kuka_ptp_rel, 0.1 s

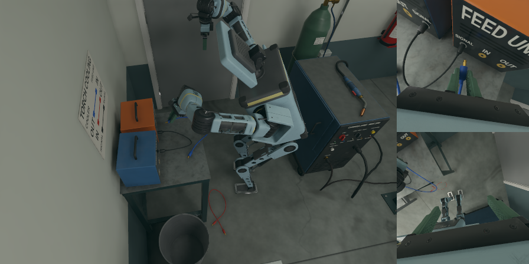R joints 170 46 -94 97 -49 116 -120, 390 -250 1235, 0 0 -100, 0 -100 0, 110. L joints 136 14 -111 97 -108 84 -66, 584 82 924, 50 28 -82, 49 -87 -1, 17. Torso joints 370. Base. Camera 385 1009 2049, 2 -60 -80, -100 -3 -1

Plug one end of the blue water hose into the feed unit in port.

R: PTP_REL {A1 0.01, A2 -0.07, A3 0.00, A4 -0.01, A5 0.02, A6 -0.01, A7 0.05}
L: PTP_REL {A1 -1.29, A2 -0.24, A3 -0.40, A4 -1.66, A5 -1.59, A6 -3.03, A7 -3.33}
L: GRIP(0.0)
